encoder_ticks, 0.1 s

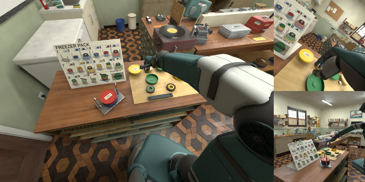R joints -43 8 112 15 11, 451 394 966, 3 19 -98, 82 55 14, 13, tips 16 32 124, 21 59 125, 4 60 125. Torso joints 481. Base. Head 30 56. Camera 2 208 1421, 49 28 -83, 49 -87 0
1558,2136,3321,2217,2175,13,16,32,124,21,59,125,4,60,125,481,0,0,2048,2386,2684

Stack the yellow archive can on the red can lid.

1622,2141,3336,2184,2148,5,16,33,124,21,58,125,4,59,125,481,0,0,2048,2385,2684
